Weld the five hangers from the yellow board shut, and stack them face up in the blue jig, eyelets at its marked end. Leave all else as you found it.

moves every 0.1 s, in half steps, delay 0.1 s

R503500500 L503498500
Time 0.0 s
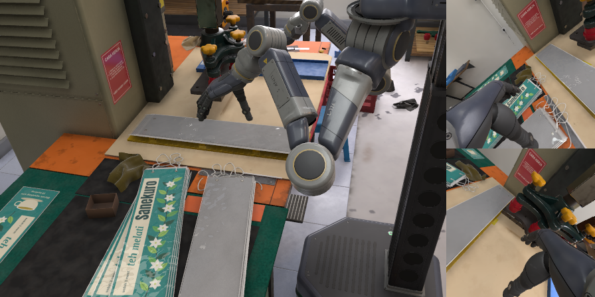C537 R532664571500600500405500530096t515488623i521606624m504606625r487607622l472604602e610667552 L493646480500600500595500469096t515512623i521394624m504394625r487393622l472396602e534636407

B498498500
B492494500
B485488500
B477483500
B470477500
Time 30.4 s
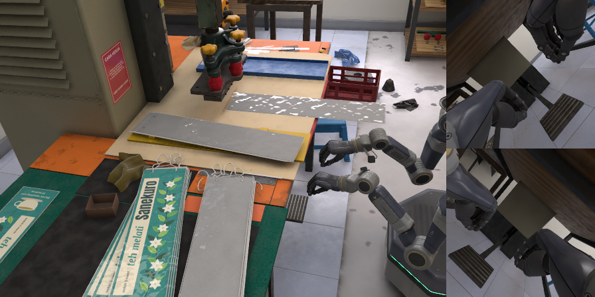C537 R583785592448585510415447503000t515544624i521553625m504550625r488550622l472553609e685810599 L568793560455587519570547446000t514457624i521448626m504450625r488449622l473447609e647809491

R430608491496478456500 L457586524484516467500
R430606491496478456500e423458533 L457584524484516467500
R437604492496480462500 L463586521486514471500
R463604496497488479500 L478594513493508483500
R490606496 L496604504
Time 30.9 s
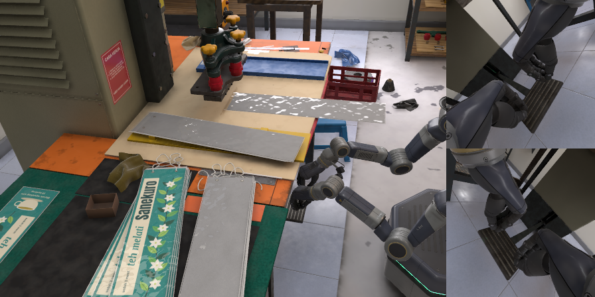C537 R564820589490599499402489484000t515543624i521553626m504550625r488550622l472553609e666800607 L556821567492599507570511429000t515457624i521448626m504450625r488449622l473447609e631801495

R500608497 L503610500500500500500
R503618500t501507498i499496498m500498499 L504620498t501494498i500505498
R503628500t501514495i499492497m500497498 L504632498t501488495i499508497m501503498
R503626500t501519492i499490496m500496498 L503630500t501484493i499510496m501503498
R503624500 L503628497t502483494
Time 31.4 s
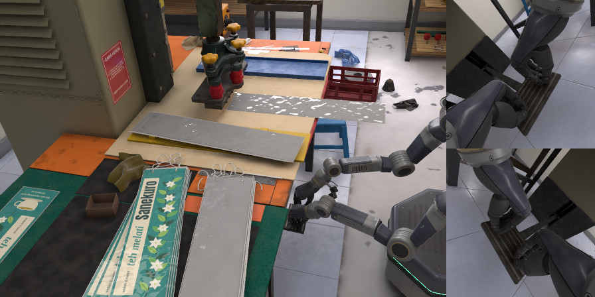C537 R563845589492600497402491482000t516543624i521553625m504549625r488550622l472553609e669802604 L556845568494600507569509428000t515458624i522448626m504451625r488449622l473447609e635803495

R503622500 L503624497
R503604500t503517493i499493497 L504608496
R506584500m501498499r500501500 L507588495
R510572501 L508576494t502484494
R510570501i499494497 L509574492i499506498
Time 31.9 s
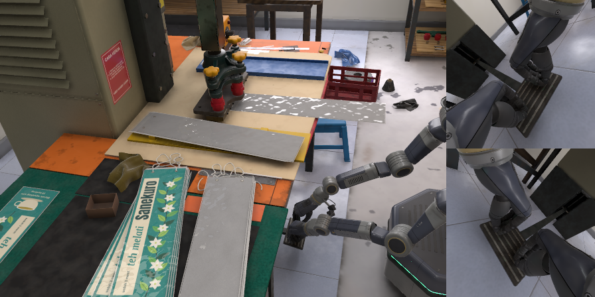C537 R561872589490599498402490482000t514543624i521549624m504547623r488549621l472553609e665800601 L555872568493599507569510429000t514458624i522452624m505453623r488450621l473447609e633801499

R511560499t503518492 L512564492497500497500
R514550499 L512554492i499505498m500501500
R514542499 L514546491t502486495i499504498
hold
hold
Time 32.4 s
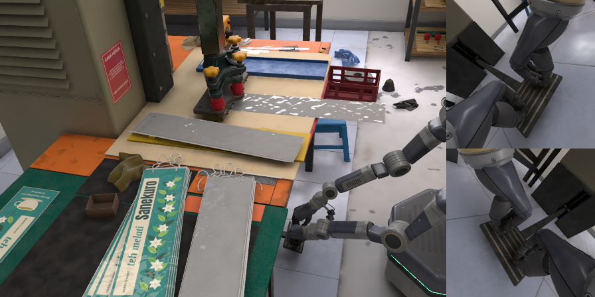C537 R561877589489599498402489483000t514543624i521550624m504547623r488549621l472553609e661799600 L554877569492599507570511429000t514458624i521452624m505453623r488451621l473447609e631800502

Lt502485494
hold
hold
Lt503483494i499506498
hold
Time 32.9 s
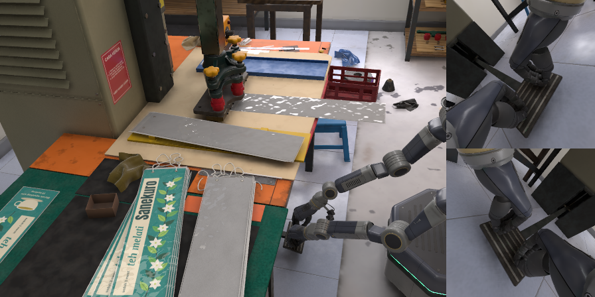C537 R561878589490599498402489483000t514543624i521550624m504546623r488549620l472553609e661799600 L554877569492599507570511429000t514458624i521452624m504453623r488451621l473447609e631800502

hold
Lt502485495i499504498
Lt502486495i499503498
hold
Lt503485494i499505498
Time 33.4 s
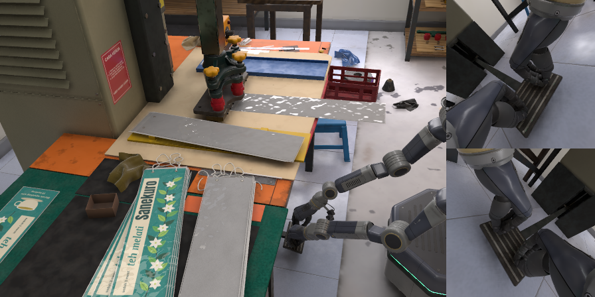C537 R561878589490599498402490483000t514543624i521550624m504546623r488549620l472553609e661799600 L554877569492599507570511429000t514458624i521452624m504453623r488451621l473447609e631800502

Lt503483494
hold
hold
Lt502485494i499504498
hold
hold
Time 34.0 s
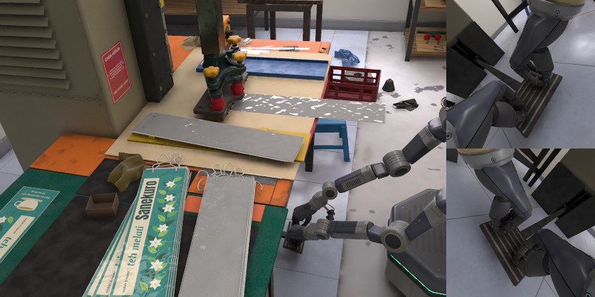C537 R561878589490599498402490483000t514543624i521550624m504546623r488549620l472553609e661799600 L554877569492599507570511429000t514458625i521452624m504453623r488451621l473447609e631800502

Lt503483494i499506498
hold
hold
Lt503485494i499504498
R514530499 L514536491t502486495
R514510499 L514516491
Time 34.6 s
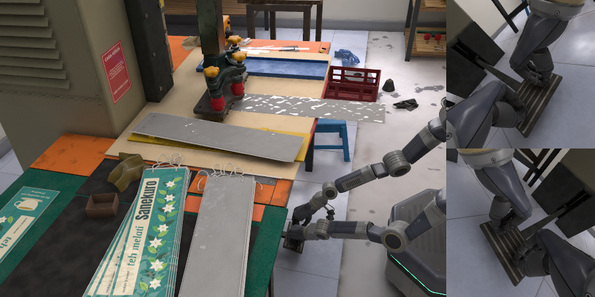C537 R561878589490599498402490483000t514543624i521550624m504546623r488549620l472553609e661799600 L554877569492599507570511429000t514458625i521452624m504453623r488451621l473447609e631800502

R514484499 L514488491t503483494i500505498
R513452498 L512458492
R510428501e526512515 L509432492
R506410500e518504516 L507416495t502486495
R503394500 L504398498i498506497
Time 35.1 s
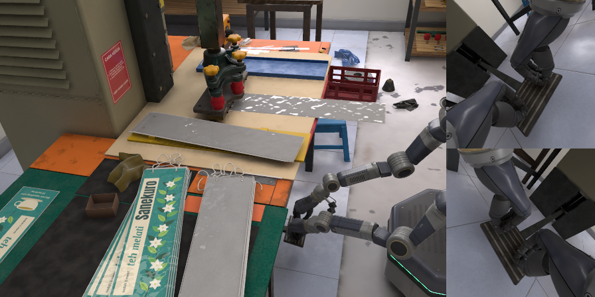C537 R562865589491600498402491482000t515544623i521552625m504548624r488551622l472553609e668803603 L555864568493600507570509429000t514456624i522450625m504452624r488449622l473447609e635803497

R501390501 L504396498e491494489
R501392501 L504396498m500502499
R503392500 L504396498t503487495i499509497
R506392500501502501500 L507396493501500501500t503487495
R524398500504508514500t502509496i500494497m500500499r500503500l500503500 L518402462516504509500t503494497i500505498m500500499r500497500l500497500
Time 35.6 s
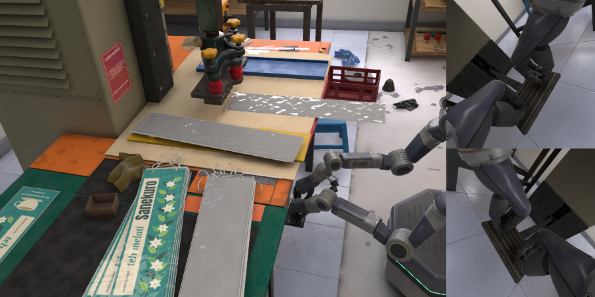C537 R562834589491600498402491482000t515546623i521553625m504549624r488551622l472553609e667801606 L555834568493600507570509429000t514454623i521447626m504450625r488449622l473447609e633802495

R543406500504514528500t501496500i500502500m500507501r500507500l500506500 L530408430532506521500t502505499i500496499m500493500r500493500l500492500
R550408501503518535500t500488501i500507500m500510501r500507499l500509500 L533406415541506526500t501513501i500490500m500486502r500490500l500488500
R550408501503518535500t500487501i500507500m500511501r500508500l500506500 L533406412541508526500t501513501i500490500m500489501r500493499l500492500
R550408501505518537500i500506500l500506500 L532408413540508527500m500493500r500493500l500494500
R550410501505518537500t500495501 L533410415541506529500r500496500
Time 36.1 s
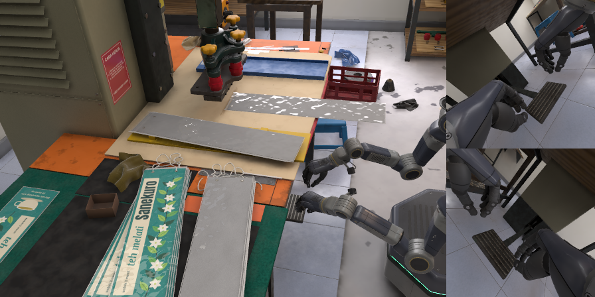C537 R572808589467594503406468494006t515537624i521558625m504558625r488558621l472561609e679807602 L562807551478591535561541432010t515465624i521440625m504439626r488441622l472437610e648809486

R550412501505518537500 L533410415543506527500
R550412501505518537500 L532408413541508526500t500501500
R548414500505518534500 L531408415538506526500
R548414500505518534500 L529408419535504523500
R548414500503518535500 L527406422532502521500
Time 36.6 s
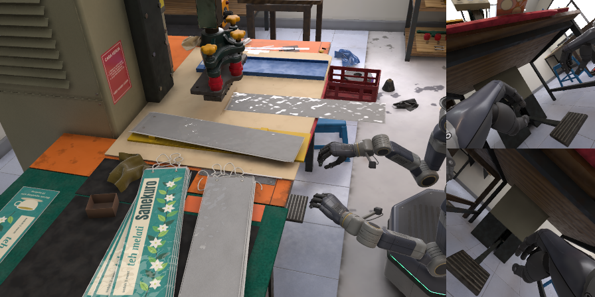C537 R584782590439578515422437507015t515532625i521561625m504561625r488561622l472564609e692811595 L569781529460563567542577453017t515469624i521437625m504437625r488437622l472434610e662812485

R547416502505516537500 L523402424530500521500
R547418502506516535500 L519400428524498518500
R548416500506516532500 L515398433519494514500
R548416500506514532500 L509396436515490510500
R548418500506514532500 L502392440507486507500
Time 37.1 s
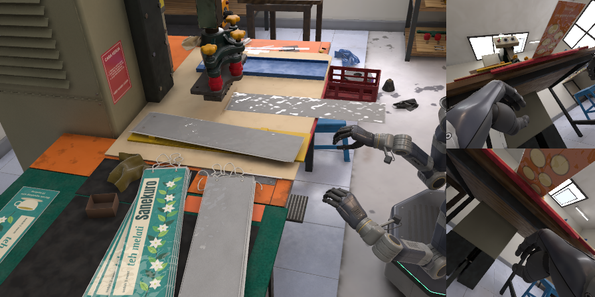C537 R597758590420553530449415514015t515532625i521561625m504561625r488562622l472564609e699812592 L574753509450536579528593475017t515469624i521437625m504437625r488437622l472434610e656811482

R549418499507512531500 L497386449499480501500e423468445
R549418499509510529500 L490384457491476495500e411450429
R549420499510510525500 L481384464485470490500
R547420499510508522500 L474384472481468486500
R545422497510506522500e447492512 L467386476479466484500
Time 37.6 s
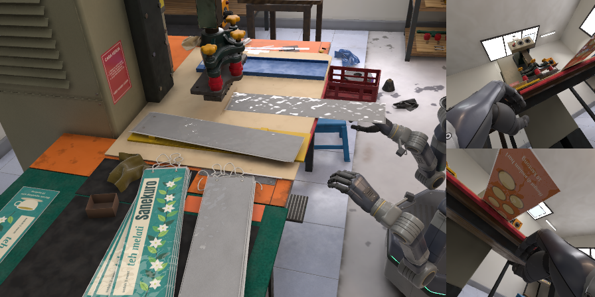C537 R610734590413526542476404511015t515532625i521561625m504561625r488562622l472564609e695812592 L571722494436540566534591477017t515469624i521437625m504437625r488437622l472434610e633798465

R541420496510504522500 L458390481478466483500
R532422497510502519500 L451408491481472486500
R522426493508502518500 L446428503487478491500
R514440494506502514500 L436454515491484492500
R508454494505500510500 L429472522494488495500
